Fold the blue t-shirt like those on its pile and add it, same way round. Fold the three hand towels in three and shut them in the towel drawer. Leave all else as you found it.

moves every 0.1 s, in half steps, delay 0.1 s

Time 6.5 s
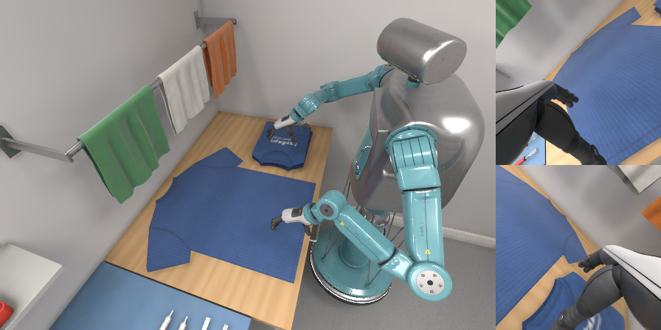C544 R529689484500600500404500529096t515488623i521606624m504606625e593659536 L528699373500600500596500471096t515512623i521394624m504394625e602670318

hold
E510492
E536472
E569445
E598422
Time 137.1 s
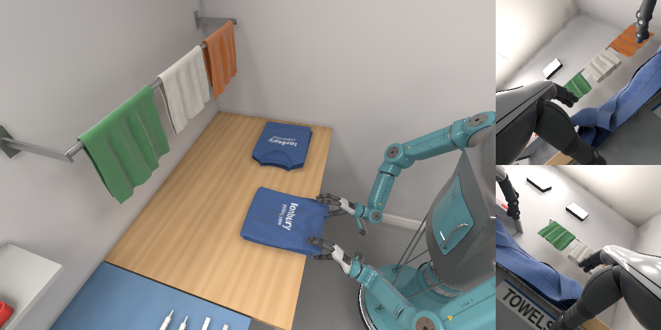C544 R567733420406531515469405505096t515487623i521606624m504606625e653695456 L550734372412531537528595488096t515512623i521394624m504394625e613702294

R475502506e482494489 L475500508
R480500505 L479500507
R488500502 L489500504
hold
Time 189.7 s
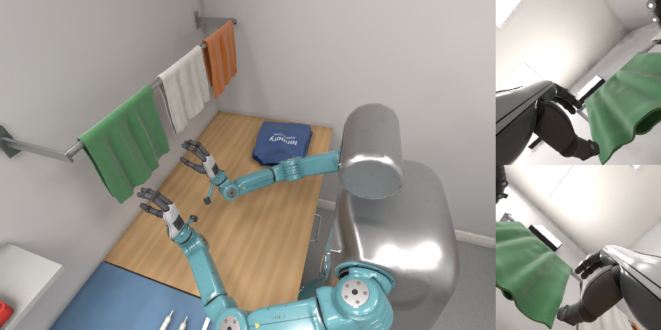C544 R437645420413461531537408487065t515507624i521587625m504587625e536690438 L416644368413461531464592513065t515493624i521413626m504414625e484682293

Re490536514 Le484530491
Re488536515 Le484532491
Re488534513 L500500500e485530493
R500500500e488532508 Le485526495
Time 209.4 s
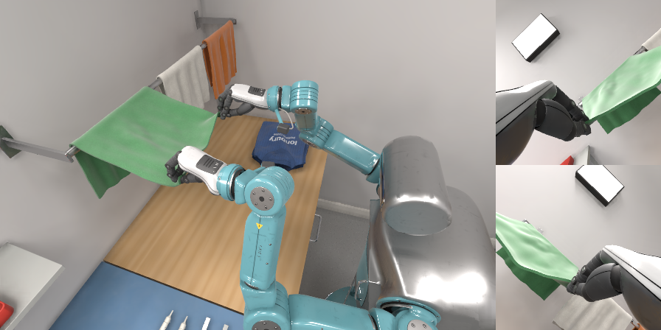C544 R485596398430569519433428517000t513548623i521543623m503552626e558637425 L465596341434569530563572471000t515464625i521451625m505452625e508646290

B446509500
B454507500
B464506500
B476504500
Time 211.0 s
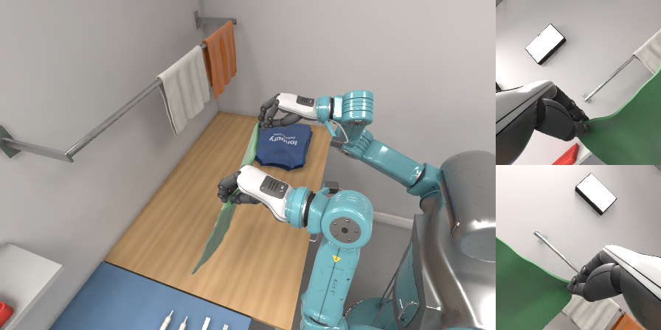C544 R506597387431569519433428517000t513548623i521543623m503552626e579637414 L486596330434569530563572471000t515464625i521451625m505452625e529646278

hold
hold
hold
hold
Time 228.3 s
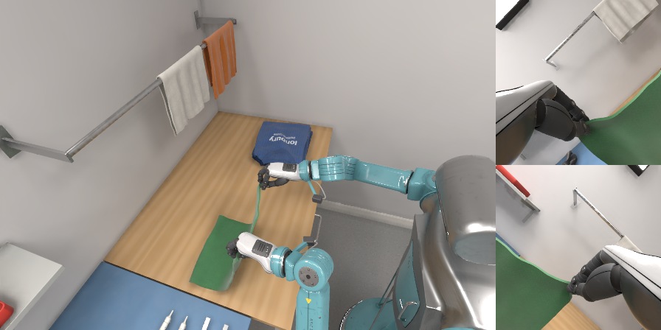C544 R505659389446583514420444521000t512548623i521543623m503552627e583678425 L485659331449583523575556465000t515464625i521451625m505453625e531689265

R513516495501500496500 L513514495498500494500
R511514496501500496500 L511514496
R508508497499500496500 L508508497499500498500
hold
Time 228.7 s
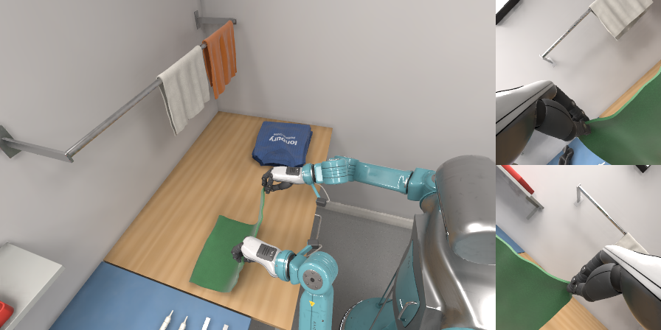C544 R508662388449585514418447521000t512548623i521543623m503552627e583679425 L488662330452585522577553465000t515464625i521451625m505453625e532690264

hold
hold
L500500500
hold
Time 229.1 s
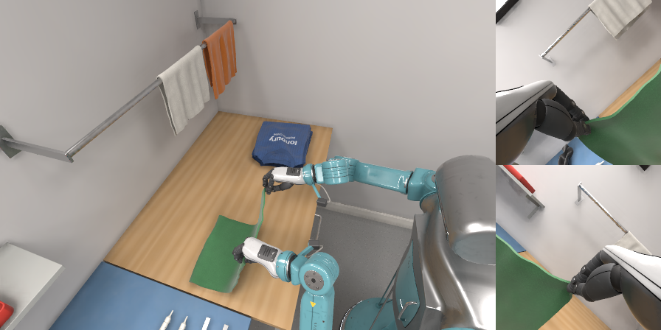C544 R508662388449585513418447521000t512548623i521543623m503552627e583679425 L488662330452585522577553465000t515464625i521451625m505453625e532690264

hold
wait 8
R508506497499500498500 L508508497499500498500e499498492
R515514495499500496500 L515516495496500495500
R519522493498500494500e506504504 L519520493495500493500
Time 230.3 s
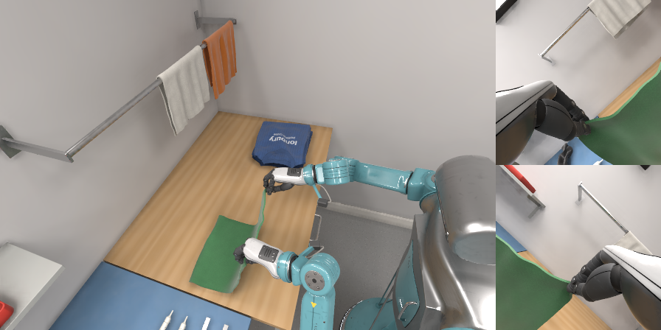C544 R510664387450586513417448522000t512548623i521543623m503552627e583680425 L490664330453586521578551464000t515464625i521451625m505453625e532690263

R523524492497500492500 L523524492497500492500
R526528489499500490500 L526528491497500492500
R528530488499500490500 L528530490497500491500
R528532490497500491500 L528530490494500489500
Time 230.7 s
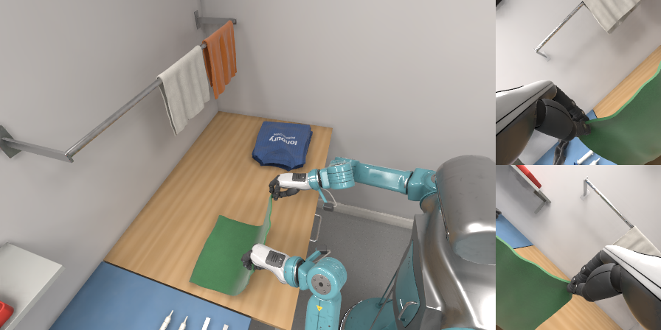C544 R515669385455588512414453522000t512548623i521543623m503552627e584681426 L494669328457588520580547463000t515464625i521451625m505453625e533692262

R531534491496500489500 L532532489494500489500
R534534488498500488500 L534536488494500489500
R535536486498500488500 L534536488496500489500
R533536486496500489500 L534536488496500489500
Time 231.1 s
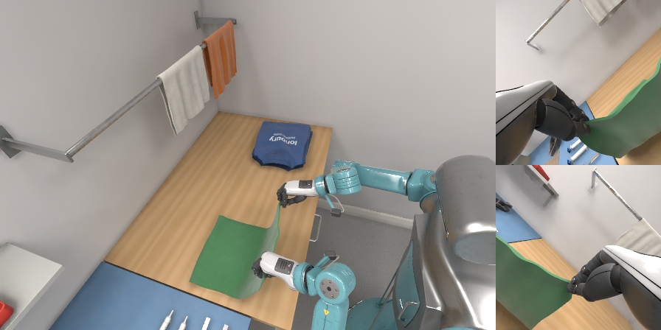C544 R522676383462592510411460523000t512548623i521543623m503552627e586685426 L502676325464592516584539462000t515464625i521451625m505453625e535695260

R534536488496500489500e507504508 L534536488494500489500e507508483
R534536488498500488500e510492516 L534536488494500489500e503496472
R532534489498500488500e510488516 L532534489494500489500e502492468
R530532490496500489500e508488516 L530532490496500489500e500490470
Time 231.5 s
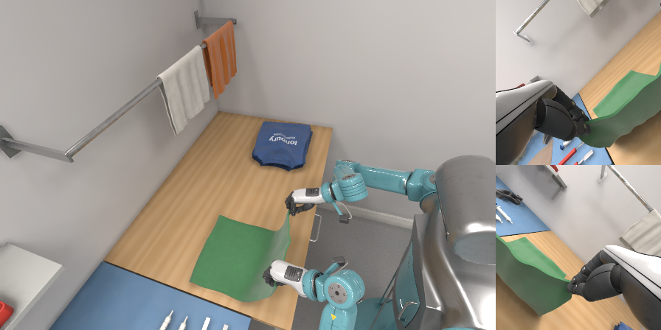C544 R530685379470595508408469524000t512548623i521543623m503552627e588686428 L510685322472595512586531460000t515464625i521451625m505453625e536697255

R528530490496500489500e508488516 L528530490496500489500e500490470
R526528491497500491500e507486514 L526528491497500491500e501488472
R525524491497500491500e506486513 L525526491497500491500e500486475
R521522493497500492500e505488509 L521522493495500493500e499488479
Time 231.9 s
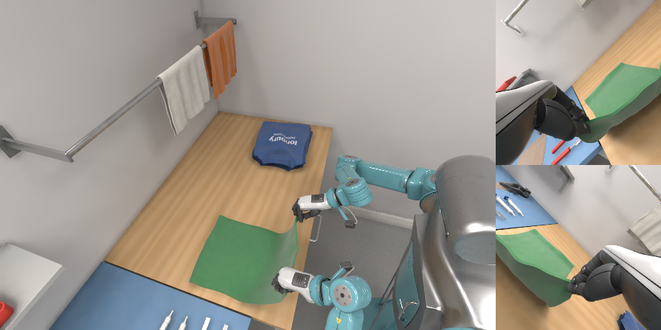C544 R537691377477597506406476525000t512548623i521543623m503552627e590683431 L516692320479597510588524460000t515464625i521451625m505453625e537695249

R515518495500500494500e505492507 L515516495496500495500e499492485
R509510497e501496504 L509510497
R504504499499500498500
R500500500
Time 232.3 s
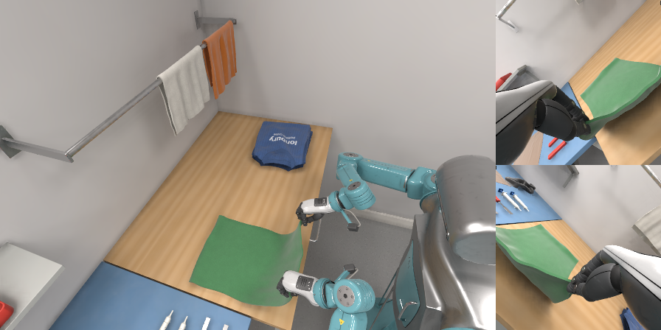C544 R539694376480598506405479525000t512548623i521543623m503552627e590682432 L519694319481598508589521459000t515464625i521451625m505453625e537694247

hold
hold
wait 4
R493504505499500498500 L492504503499500496500e499494496
R486508509499500496500e506490511 L486508507498500494500e496488495
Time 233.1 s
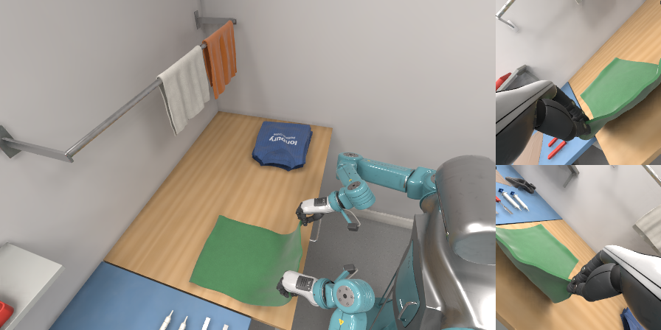C544 R539694377480598505405479525000t512548623i521543623m503552627e590682432 L518694319481598508589521459000t515464625i521451625m505453625e537694247

R481510511498500494500e506484513 L482510508498500494500e496488495
R479510512498500494500e506486511 L480510509498500494500e497490497
R479512512497500492500e505494507 L476512510498500494500e496494501
R477514512497500492500 L474514511497500492500
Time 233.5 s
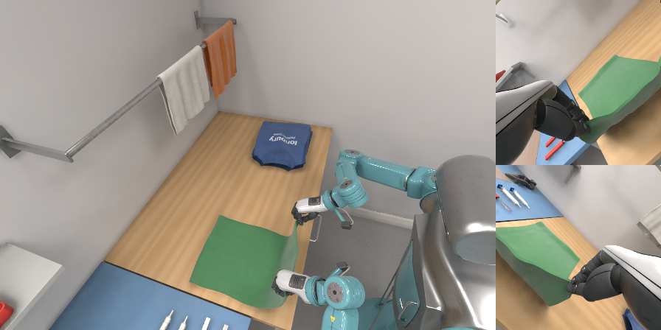C544 R535696379484599504405484525000t512548622i521543623m503552627e591680434 L514696321485599506590516459000t515464625i521451625m505453625e536691246

R473516514497500492500 L472516512497502492500
R470518512497500492500 L472516510497500492500
R470518512497500491500 L470518510497500491500
R469520513499500490500 L468520511494500489500
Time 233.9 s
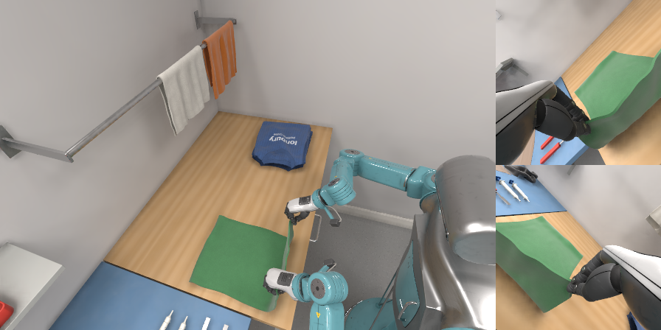C544 R530699381490599503404489525000t512548622i521543623m503552627e591680434 L509699323491599504590510459000t515464625i521451625m505453625e535691248

R466522512498500488500 L467522514494500489500
R466524512496500489500 L467522514496500489500
R466524512496500489500 L466524512496500489500
R466526512496500489500 L464526512494500489500
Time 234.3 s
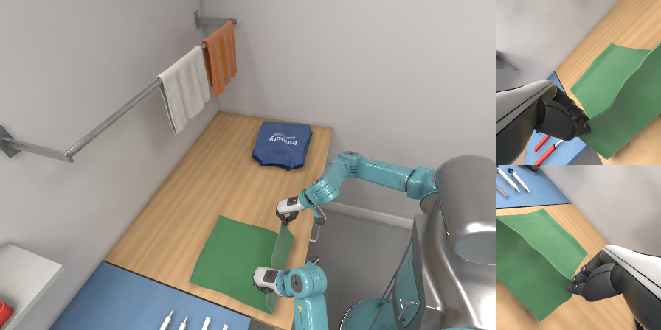C544 R522705384500600500403500525000t512548622i521543623m503552627e589681432 L502705326500600500591500458000t515464625i521451625m505453625e534691253

R464526512496500489500 L464526512494500489500
R464528512498500488500 L466526512496500489500
R468528511498500488500 L468528511496500489500
R468528511496500489500 L470530510494500489500
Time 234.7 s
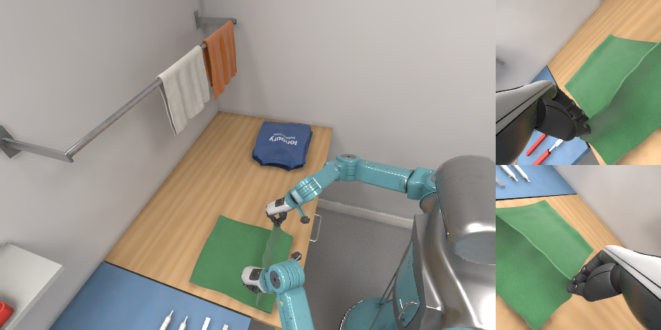C544 R515711387510600498404510525000t512548622i521543623m503552627e586682428 L494711329509599496590490459000t515464625i521451625m505453625e533691258

R470528510497500491500 L470530510495500491500
R472528510497500491500 L472528510497500492500
R474530509497500491500 L474528509497500492500
R475530509497500492500 L474530509497500492500
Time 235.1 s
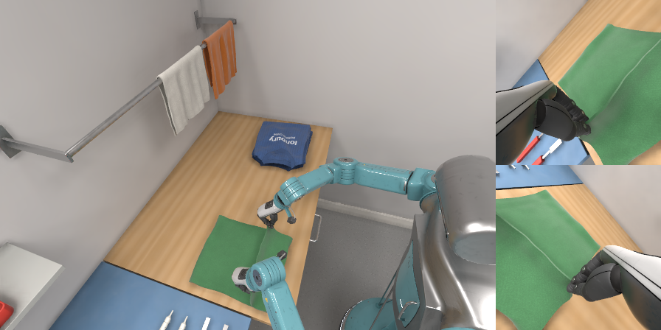C544 R509717389518598495405519525000t512548622i521543623m503552627e583682424 L488717331517598493589482459000t515464625i521451625m505453625e532690264

R477530508499500492500 L475530509497500492500
R477528508499500492500 L479528507495500493500
R479526507498500494500 L481526507495500493500
R481524507498500494500 L481526507498500494500
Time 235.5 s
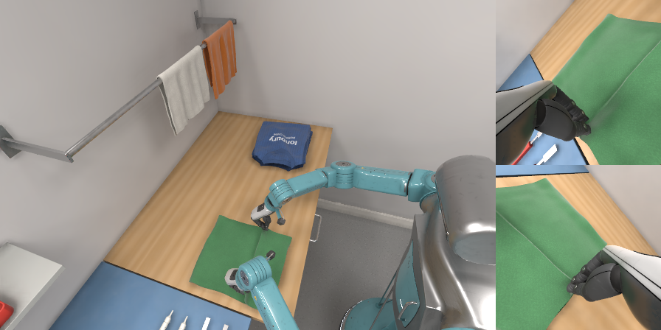C544 R504723390524597494406525524000t512548622i521543623m503552627e580683419 L483723332523597489588475460000t515464625i521451625m505453624e532690269

R483524506498500494500 L484524508498500494500
R485522505498500494500 L485522505498500494500
R489520504499500496500 L489520504499500496500
R491516503499502496500 L491518503497500497500
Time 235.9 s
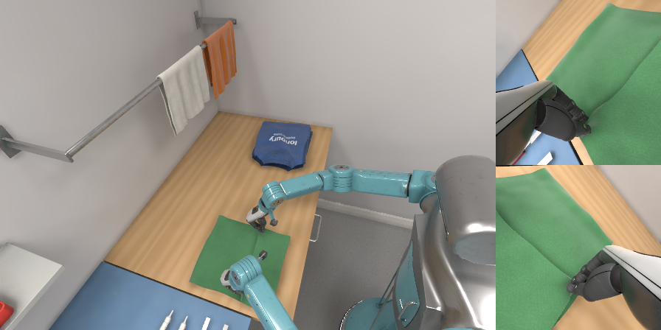C544 R501728392529595492408530524000t512548622i521543623m503552627e578683415 L480728334527595488587470460000t515464625i521451625m505453624e532689274

R494510502 L494510502
R498504501500500500500
hold
hold
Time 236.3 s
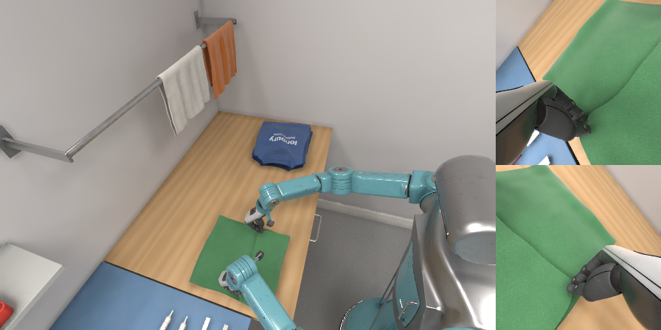C544 R500730392530595492408531524000t512548622i521543623m503552627e577683413 L479730334528595487586469460000t515464625i521451625m505453624e532689275

hold
hold
R498500501
hold
hold
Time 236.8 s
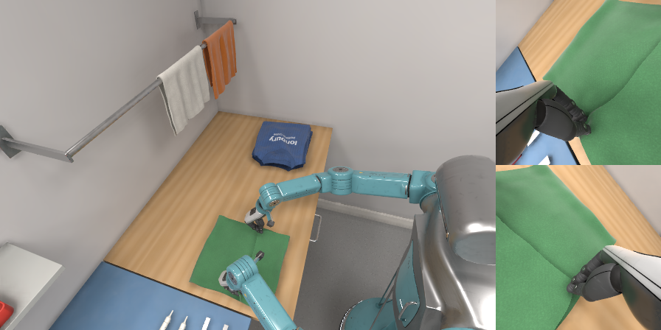C544 R500730392530595492408531524000t512548622i521543623m503552627e577683413 L479730334528595487586469460000t515464625i521451625m505453624e532689275

hold
R494500502 L494500502
R489500506 L489500504
R485500505 L485500505
R483500506 L483500506
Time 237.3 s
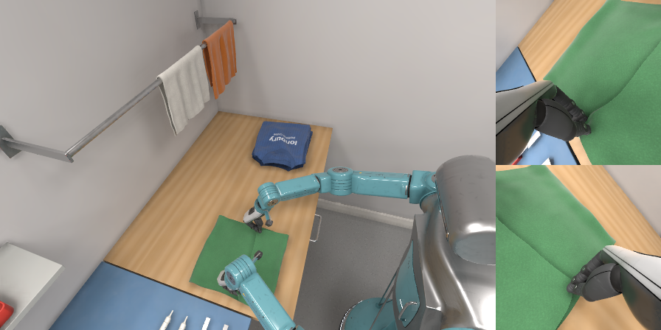C544 R498730393530595492408531524000t512548622i521543623m503552627e576682411 L477730335528595487586469460000t515464625i521452625m505453624e532687277

R484498508 L482500504
R487500505 L487500505
R492500503
L498500501
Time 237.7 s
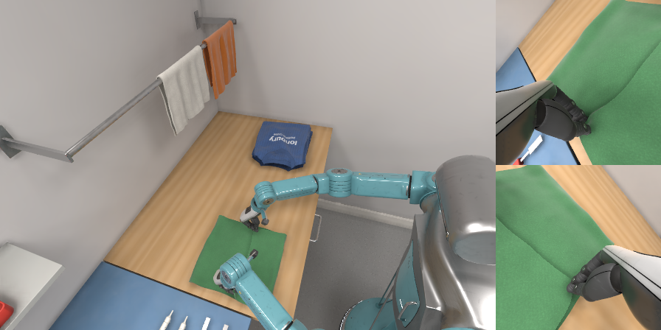C544 R495730394530595492408531524000t512548622i521543623m503552627e574680408 L475730335528595487586469460000t515464625i521452625m505453624e531686280

hold
hold
Rt507526485i497485491m502487492 Lt504462481i497522488m500508495
Rt504505496i500503500m501501497 Lt502483492i499503497m499494499
Rt503480501i501524503m501516499 L498500501t500508499i500482501m499478501
